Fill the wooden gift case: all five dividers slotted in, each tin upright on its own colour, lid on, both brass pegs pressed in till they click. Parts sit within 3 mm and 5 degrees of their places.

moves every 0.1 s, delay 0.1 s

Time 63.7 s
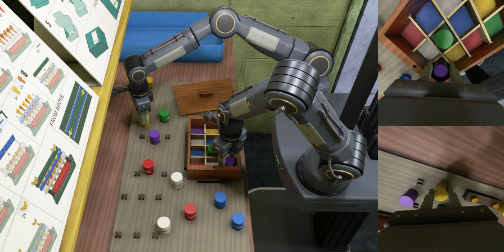C548 R455746489500600500464500593035e525660512 L529745439500600500572500569041e552625395

R509478496500503500500 L500481499
R521466491500507500500e514472505 L499474497500501500500
R535463483500512500500 L492475489500502500500
R547474477500516500500 L481486476500503500500
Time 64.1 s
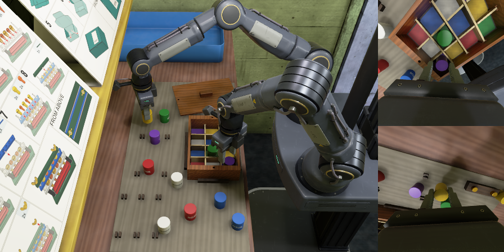C548 R463735485500600500473500596035e531649513 L527736437500600500573500568041e558622390

R555485473500519500500 L469496464500504500500
R558491471500520500500 L462500456500506500500
R560493471500520500500 L459500452500507500500
R558494472500520499500 L460499452500507500500
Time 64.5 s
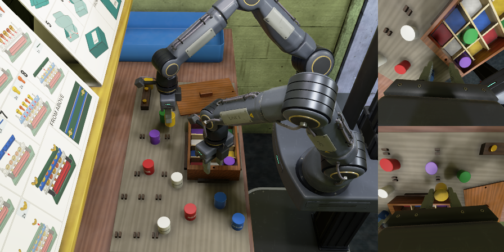C548 R486730473499600501500499600035e543633510 L512735420501600500578499563041e557625381

R560494472499521499500 L458499452499506501500
R558494473500520499500 L459500453499506501500
R558494473500520500500 L459500453500507501500
R558494472500520500500 L458500452500507500500
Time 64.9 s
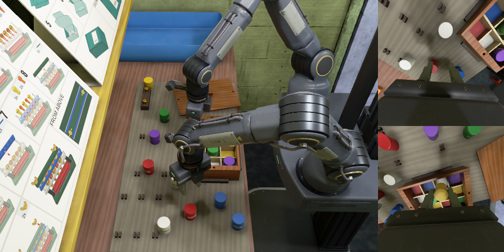C548 R510728461500600500529500596035e555623505 L494735401500600500584499555041e553631374

R555496474500519500500 L462503455499506500500
R545499479500516499500 L469509464499505501500
R532504485499511499500 L478514475500504501500
R517510492499506500500 L488516487
